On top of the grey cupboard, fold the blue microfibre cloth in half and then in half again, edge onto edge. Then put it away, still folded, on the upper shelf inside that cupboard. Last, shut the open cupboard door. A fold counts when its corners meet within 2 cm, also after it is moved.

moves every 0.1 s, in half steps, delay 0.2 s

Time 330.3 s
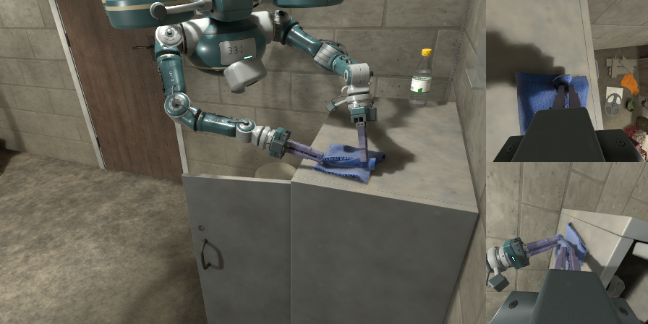C529 R547622472589524462473596495004e442593512 L575623465504590456456462418007e564569547

R500500500
hold
R496500501501500502500 L497498499
R490500502e487502499 L493492500
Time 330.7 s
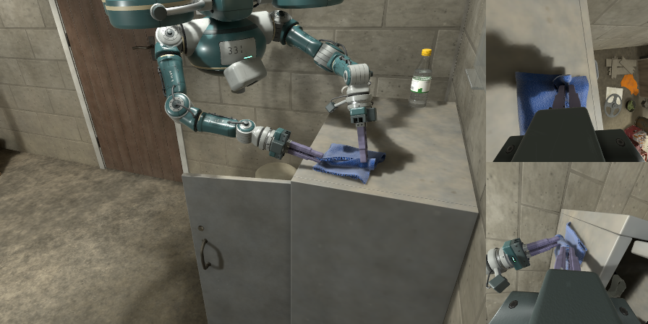C529 R547622472589524462473596496004e442593512 L575623465505590456456462418007e564570547

R487500502 L491490501500500500508e507492503
hold
hold
hold
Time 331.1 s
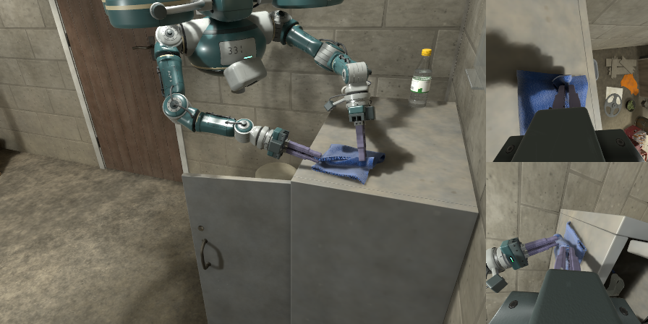C529 R545622472589524462472596497004e441593512 L573622466505590456456463418009e565569547

R498502501 L499498498501502497540
L498494497501504497540
L497492495501506497536
hold
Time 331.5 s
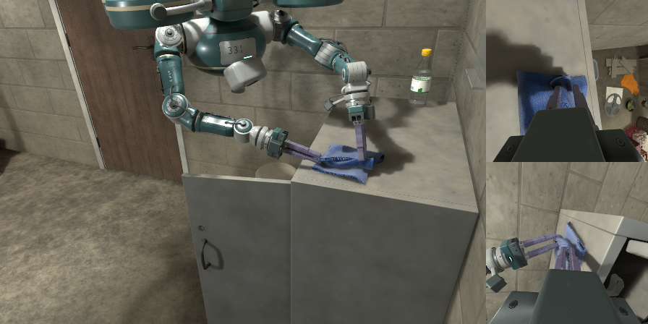C529 R545622472589524462472596496004e441594512 L573622465505590456455463419028e565568547

hold
hold
hold
hold
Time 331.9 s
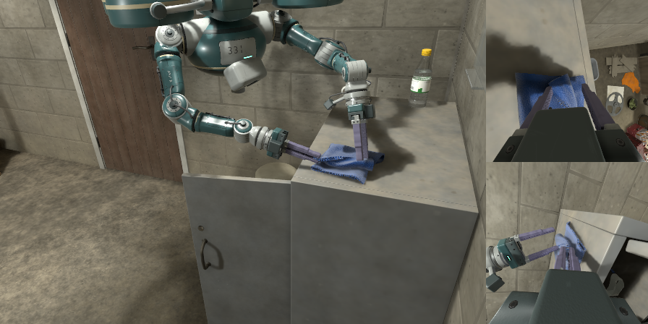C529 R545622472589524462472596496004e441594513 L573621465505590456453463420060e565568546

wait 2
L494500509
L487500516
L485504517499500498500
L484510511497500499500
L484508494493500500500
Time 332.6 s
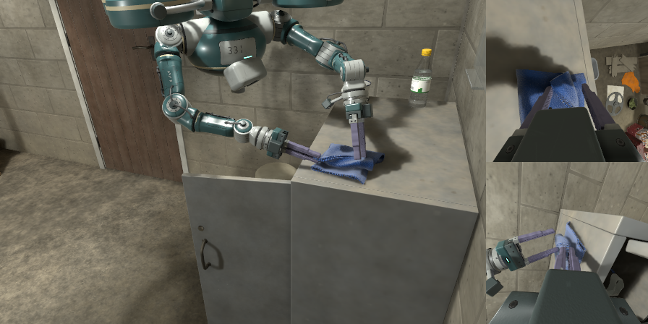C529 R545622472589524462472596496004e440594512 L572621467505590456453463420060e566569548

L482502478490500500497
L480498468489500498508
L482498466489500498505
L482496466487500499500
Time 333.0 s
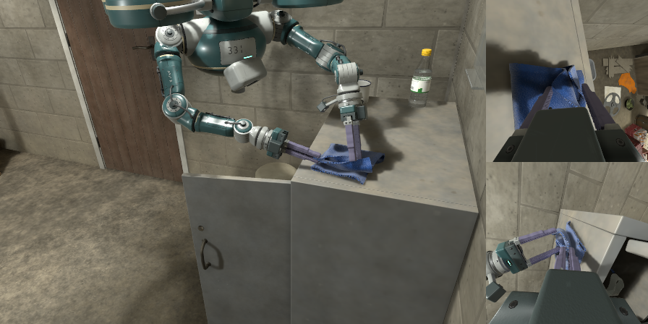C529 R545622472589524462472596496004e440594512 L568622465506588452453460421060e566571550

L483496465487500499490
L482498466484500499500
L480498468483500497500
L480500470484500499500
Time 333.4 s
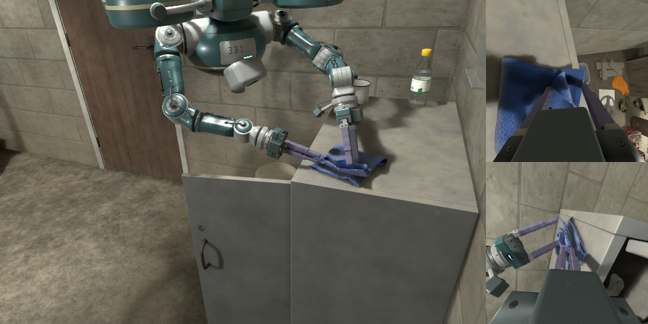C529 R545622472589524462472596496005e440594513 L565621458507583445453454425060e563572547

L482500471486500500500
L490500482490500500500
hold
L500500500
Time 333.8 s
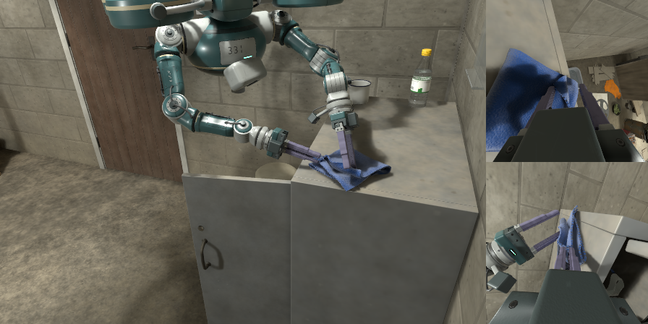C529 R545622472589524462472596496005e440594512 L561621453507577437452447430050e561574546

hold
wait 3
L501488502
L503476505503502501495
L504468509505502497500
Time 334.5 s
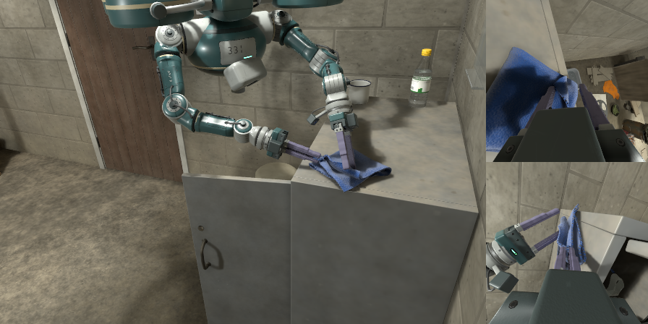C529 R545622472589524462472596496005e440594512 L561621452508577436452447430050e560574546

L505468514508500494476
L508476522513500486500
L511486526518500480461
L509500528522500475500
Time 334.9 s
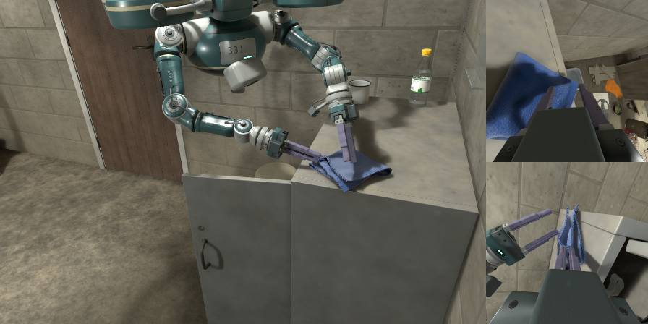C529 R545622472589524462472596496005e440594512 L562615454509579439450451428045e562572546

L507510527525500476468
L506520523521500478500
L506520520518502480500
L504514512511502488500
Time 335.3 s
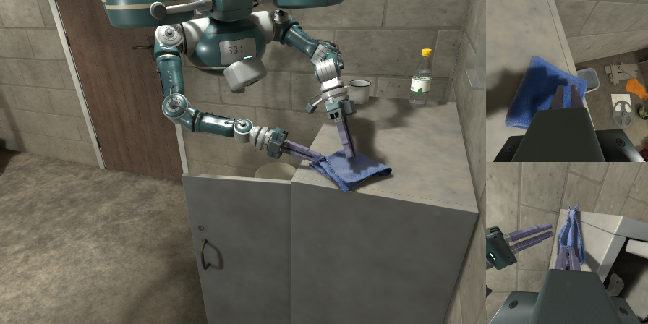C529 R545622472589524462472596496005e440594512 L564615460522584451444470423009e561569544

hold
L501502502
hold
hold
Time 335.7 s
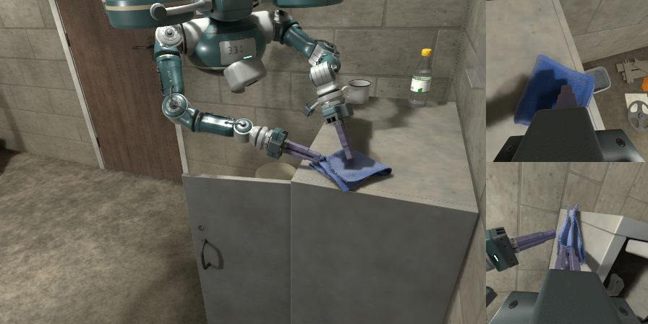C529 R545622472589524462472596496005e441594513 L564618462528586456441479422000e559569542

hold
hold
hold
R500498500503500501511
R500496500500500500500
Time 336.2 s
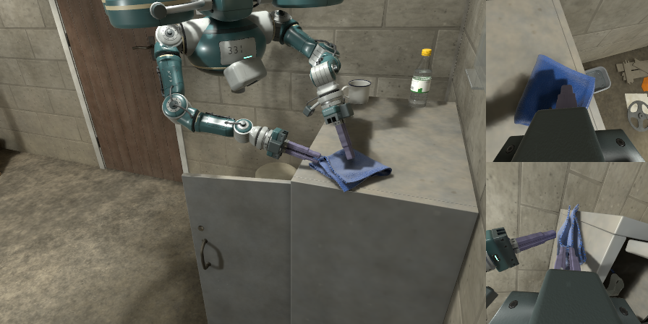C529 R545622472589524462472596496005e440594512 L564618462527586456441479422000e559569543

R501492497500500500524
R502490499
R499486498 L500500500500500500510
R494490502 L501498504502506499508
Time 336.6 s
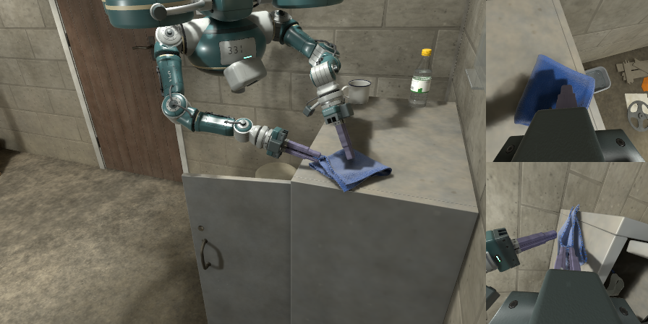C529 R545621472589525462472596497008e440593512 L564618462527586456441479422000e559569543

R485494503 L501496512502512499519
R473498507498500501500 L502494520502524496500e535492522
R461498510495500503500 L503492525504532495532e540492530
R458496510492498506500 L505488528504538495500
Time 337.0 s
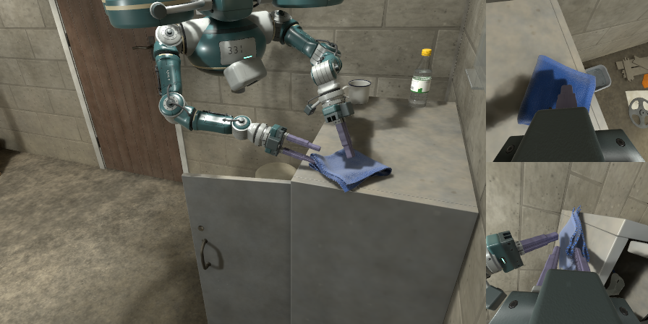C529 R543620472589525462472596497029e438592510 L565617463526586455437480425000e561569544

R463492503487496509500 L504488531505540497534
R471488496480494514500 L506488533504540495500
R476484490474494518500 L504490531504540495524
R479484488472494522500 L504494531504538495500
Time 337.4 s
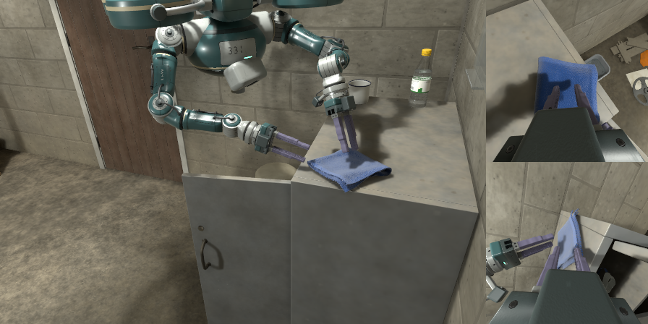C529 R536619473588526461468594490029e430591509 L565615469517586452420484443034e569568550

R481482486470494523500 L503498529503538493511
R481482486470494523500 L505504528502540492500
R478482486470494523500 L503508529500540493506
R479482488470494523500 L503510529500540493500
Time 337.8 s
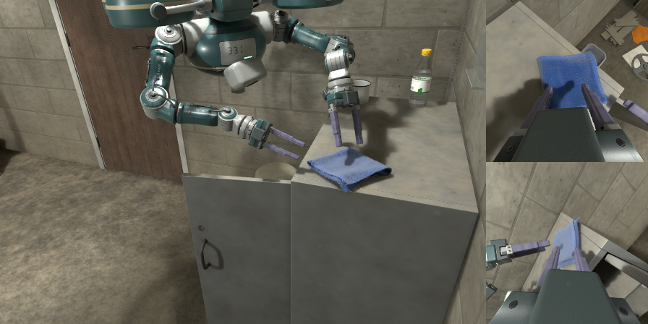C529 R531615471586531459456585471029e427584504 L566614475508586450407489465059e574567558

R480482485471494525500e493448473 L503508529500538493505
R480482485471492525500 L503508529502540492500
R479482483474492525497 L504510531500540493506
R475486485477490526500 L503510529500540493500
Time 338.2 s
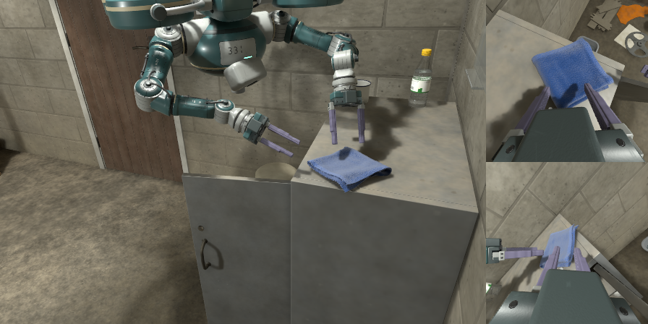C529 R527612468582536456445569453029e425576499 L567616480499586449401494491070e578567565

R473490482479490529500 L505510528500536493500
R471492479480490531500 L503506522500530493500
R468494478481488532500 L501506516499522496500
R466494479483488531500 L501502509501512497500
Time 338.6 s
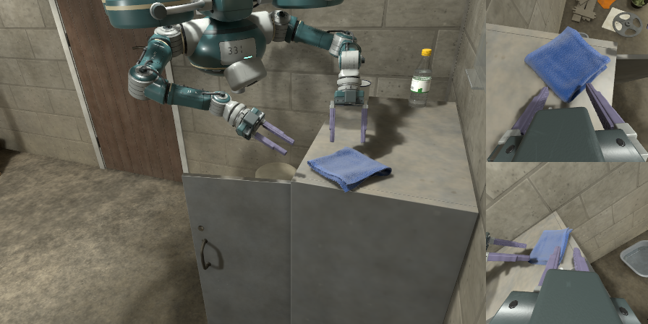C529 R522609465578543455438550440026e423566495 L568618486490586451401499517076e581566570

R467494477483488531497e506430491
R467492477483490531500e510430493
R470492477483490531500e508442497 L500500500e501494497
R478496486490494521500e497478499 Le502498499
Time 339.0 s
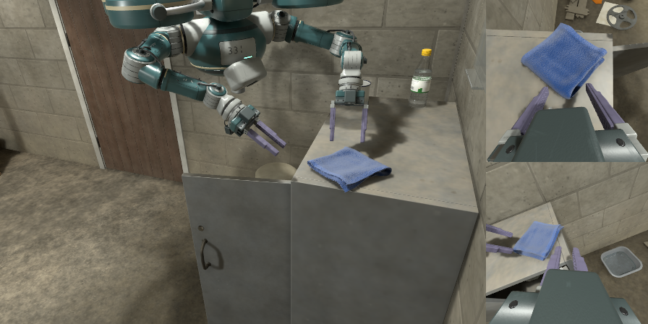C529 R516608461571554455435528430023e423554493 L568618488488587451403500524076e581566572

Re490512500
Re485532503
R500500500500500500500e483536504
R500500500498500501497e485542506
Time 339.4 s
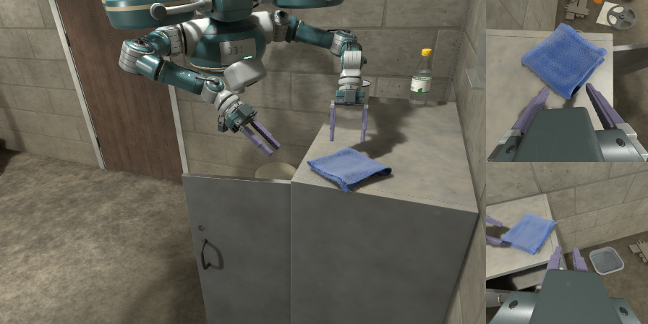C529 R513607458566559454435516426023e423548493 L568618488488587451403500524076e582565572

R491496494494498509500e492516503
R481496486489494520500
R476494483486492522500
R480496485491492518500
